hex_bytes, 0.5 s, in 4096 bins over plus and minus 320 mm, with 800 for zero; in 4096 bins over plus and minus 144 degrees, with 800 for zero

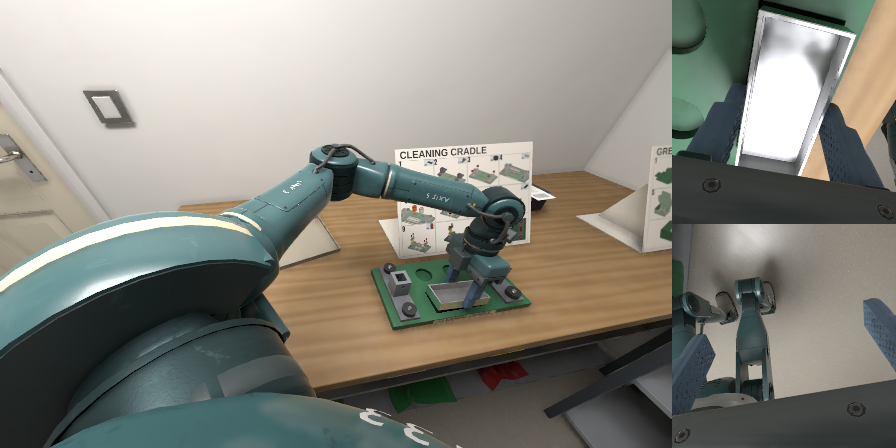R 435 145 -134, 0 100 0, 65 0 -76, 110. L 275 423 309, -5 99 -12, 18 -11 -98, 53. Base. Head 49 37. Camera 466, 0 60 80, 100 0 0

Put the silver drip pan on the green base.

8008008008008008000008117F2827840825803960800800800800800
